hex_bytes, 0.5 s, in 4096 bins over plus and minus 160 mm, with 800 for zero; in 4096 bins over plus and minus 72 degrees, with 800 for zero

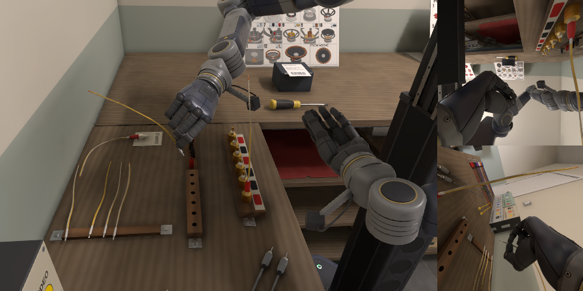R -73 348 511, -60 69 -40, 12 -41 -90, 0, tips 18 37 106, 20 51 108, 7 44 65, -10 42 58, -22 41 52. L 182 297 543, -46 -46 76, -39 -66 -64, 0, tips 15 -41 123, 22 -51 126, 4 -50 125, -12 -51 122, -27 -53 109. Base. Camera 493, 2 56 83, 100 -3 0

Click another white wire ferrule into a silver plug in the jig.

ADC6AB53C6C96A04D9FF38018107F87F97F37F78008147F58008008008008008008007FE804800800800FFF800800800800800800800800800800800800800800800800800800
